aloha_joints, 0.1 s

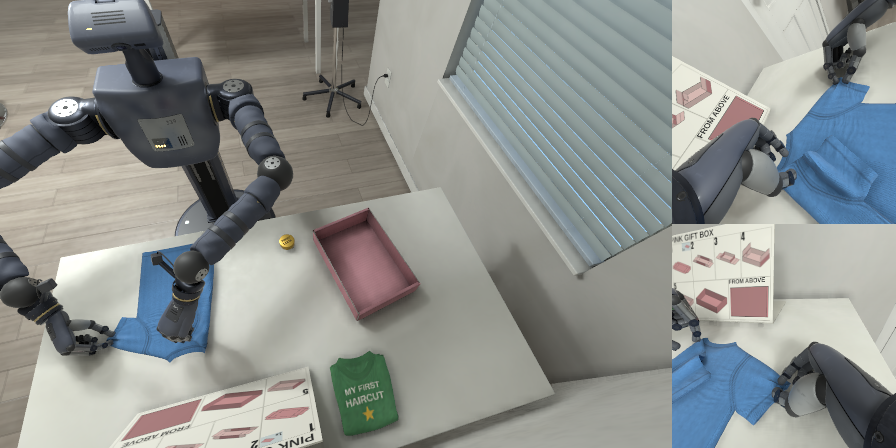R joints 80 59 -99 89 99 -18 39, 637 -230 792, 8 67 -74, 100 -8 3, 0, tips 18 36 123, 16 57 125, 7 44 73, -9 41 65, -21 39 59. L joints 90 15 -93 65 86 -49 9, 673 -21 837, 1 -1 -100, -72 69 -1, 10, tips 15 -29 124, 15 -64 125, 7 -43 74, -10 -40 66, -21 -39 59. Torso joints 551. Base. Camera 955 269 1677, -50 18 -85, 27 96 5
[1.565, 0.258, -1.631, 1.138, 1.499, -0.858, 0.151, 0.10, 0.015, -0.029, 0.124, 0.015, -0.064, 0.125, 0.007, -0.043, 0.074, -0.010, -0.040, 0.066, -0.021, -0.039, 0.059, 1.398, 1.030, -1.721, 1.552, 1.721, -0.320, 0.681, 0.00, 0.018, 0.036, 0.123, 0.016, 0.057, 0.125, 0.007, 0.044, 0.073, -0.009, 0.041, 0.065, -0.021, 0.039, 0.059, 0.551, 0.000, 0.000, 0.000]

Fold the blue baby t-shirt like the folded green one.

[1.557, 0.252, -1.629, 1.120, 1.501, -0.854, 0.137, 0.11, 0.014, -0.029, 0.124, 0.015, -0.064, 0.125, 0.007, -0.043, 0.074, -0.010, -0.041, 0.066, -0.021, -0.040, 0.059, 1.393, 1.026, -1.723, 1.547, 1.722, -0.318, 0.678, 0.02, 0.015, 0.034, 0.124, 0.015, 0.057, 0.125, 0.007, 0.044, 0.073, -0.010, 0.041, 0.064, -0.021, 0.039, 0.059, 0.550, 0.000, 0.000, 0.000]
